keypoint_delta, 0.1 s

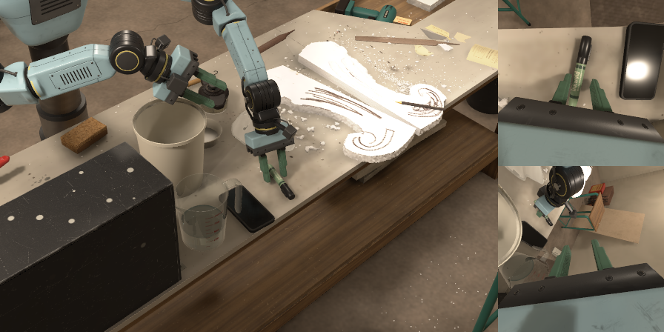R -60 895 1170, 83 55 8, 53 -83 17, 40. L 83 1193 1231, 17 93 -33, -90 0 -44, 36. Camera 1975, 1 69 73, 100 -1 0

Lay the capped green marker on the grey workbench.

R500500500 L499473505
